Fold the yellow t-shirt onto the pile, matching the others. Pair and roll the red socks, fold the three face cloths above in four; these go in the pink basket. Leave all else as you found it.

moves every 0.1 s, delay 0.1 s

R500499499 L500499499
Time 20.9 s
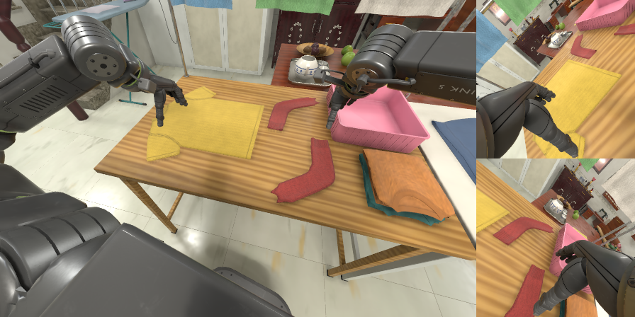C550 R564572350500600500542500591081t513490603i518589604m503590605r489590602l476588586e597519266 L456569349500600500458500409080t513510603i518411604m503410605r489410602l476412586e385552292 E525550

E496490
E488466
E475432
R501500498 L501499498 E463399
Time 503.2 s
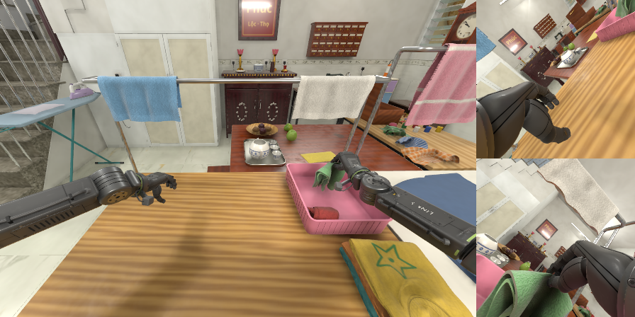C532 R595593395500562579500421562002t509527605i519540605m502542607r489541603l477540592e614576274 L440603360509597524467526409045t512489604i518433605m504432605r489432602l476430592e380562270 E500532

R498498499 B500499500
R497498499 B500498500
R496499499 B500497500
R495499498 B500496500
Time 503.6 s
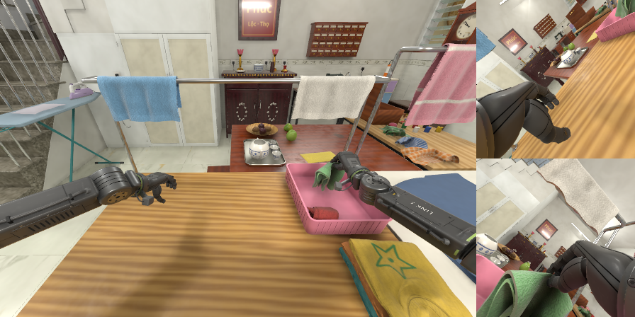C532 R594593395500562579500421562002t509527605i519540605m502542607r489541603l477540592e614576274 L440603360509597524467526409045t512489604i518433605m504432605r489432602l476430592e380562270 E500532

R494499498 B500494500
R492499499 B500493500
R491499499 B500493500
R490499499 B500492500
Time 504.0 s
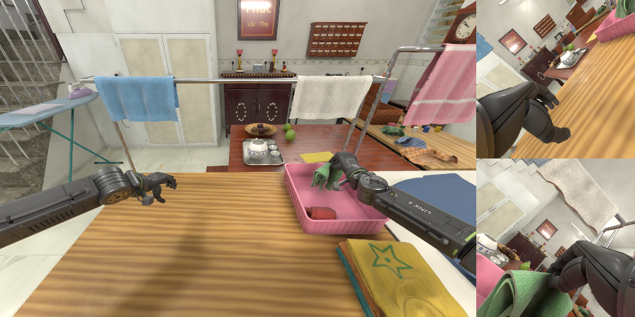C532 R592593395500562579500421562002t509527605i519540605m502542607r489541603l477540592e614576274 L440603360509597524467526409045t512489604i518433605m504432605r489432602l476430592e380562270 E500532

R488499499 B500491500
R487499499 B500490500
R486499499 B500489500
R485499499 B500488500
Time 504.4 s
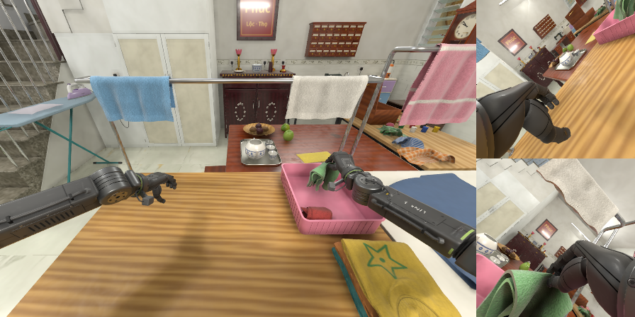C532 R589593395501562579500421562002t509527605i519540605m502542607r489541603l477540592e613576275 L440603360509597524467526409045t512489604i518433605m504432605r489432602l476430592e380562270 E500532

R483499498 B500488500
R482499498 B500487500
R481499498 B500486499
R481499499 B501485499
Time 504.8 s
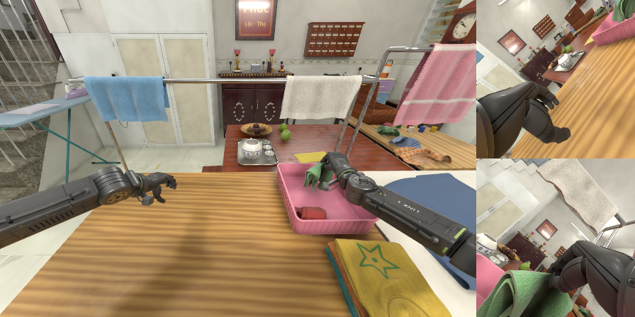C532 R584593395500562579500421562002t509527605i519540605m502542607r489541603l477540592e612577276 L440603360509597524467526409045t512489604i518433605m504432605r489432602l476430592e380562270 E500532

R480499499 B501485500
R479499499e494500508 B500484500
R478499499e493500509 B500484500
R478498498e493500509 B500483500
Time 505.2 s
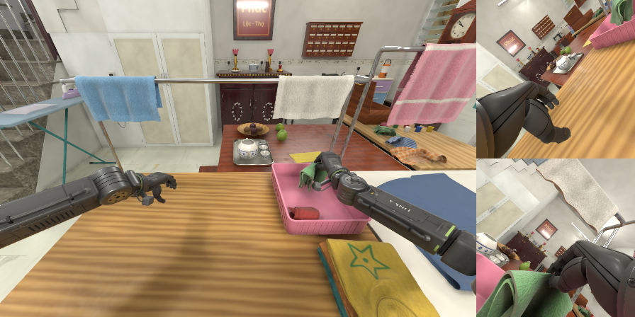C532 R577593395501562579500421562002t509527605i519540605m502542607r489541603l477540592e610577278 L440603360509597524467526409045t512489604i518433605m504432605r489432602l476430592e380561270 E500532

R477499498e492501509 B500483500
R476500499 B500483500
R476499499 B500483500
R476499499 B500482500
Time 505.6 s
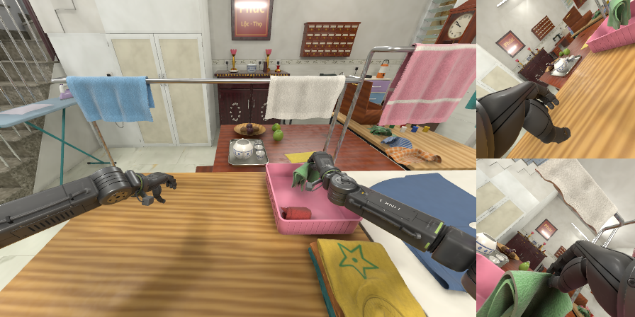C532 R570593395500562579500421562002t509527605i519540605m502542607r489541603l477540592e608577281 L440603360509597524467526409045t512489604i518433605m504432605r489432602l476430592e379562270 E500532

R476499499 B500482500
R476499498 B501482500
R476499498 B501482500
R475499499 B500481499
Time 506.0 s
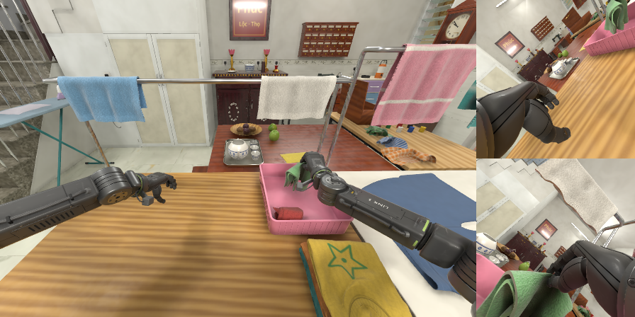C532 R563593395500562579500421562002t509527605i519540605m502542607r489541603l477540592e606578283 L440603360509597524467526409045t512489604i518433605m504432605r489432602l476430592e379562270 E500532

R476499499 B500482499
R476499498e488502511 B500482500
R476499498e488501511 B500483500
R476500499 B500483500
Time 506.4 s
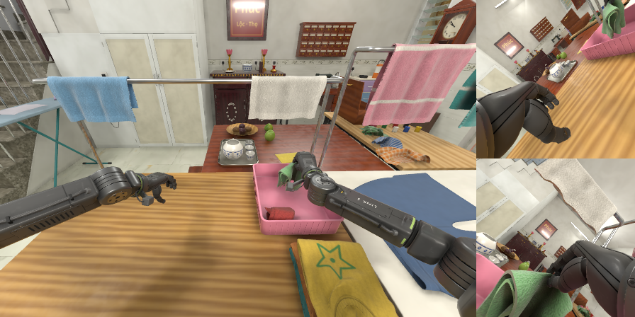C532 R555593394500562579500421562002t509527605i519540605m502542607r489541603l477540592e602579286 L440603360509597524467526409045t512489604i518433605m504432605r489432602l476430592e379562270 E500532

R477499499 B500483500
R477499499 B500483500
R478499499 B500484500
R479499498 B501485500
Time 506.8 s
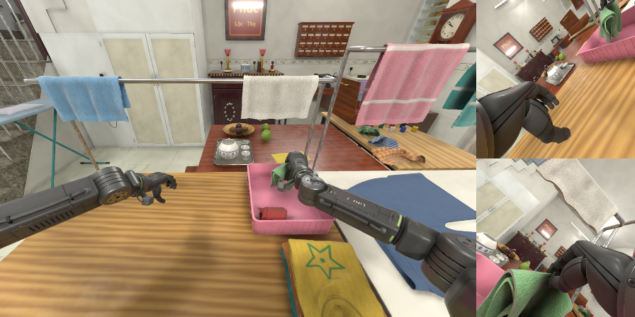C532 R548593394501562579500421562002t509527605i519540605m502542607r489541603l477540592e599580289 L440603360509597524467526409045t512489604i518433605m504432605r489432602l476430592e380562270 E500532

R480499498 B501485500
R480499499 B500485500
R482499499 B500486500
R483498498 B500487500
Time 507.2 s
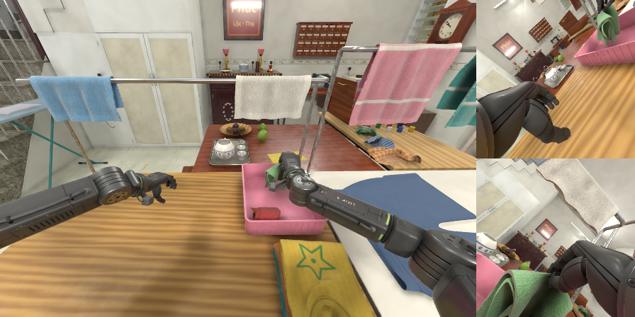C532 R542593394500562579500421562002t509527605i519540605m502542607r489541603l477540592e596581291 L440603360509597524467526409045t512489604i518433605m504432605r489432602l476430592e380562270 E500532

R483498498e489500508 B500488499
R484499499e490499507 B500489500
R485499499 B500490500
R487500499 B500491500
